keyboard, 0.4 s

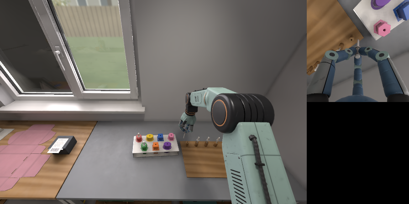R 219 615 530, -1 100 -1, -38 0 92, 7, tips 0 -12 146, 9 5 146, -11 6 146. Base. Camera 799, 0 58 81, 100 0 0

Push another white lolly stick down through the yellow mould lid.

> a89 r25 w7 x7
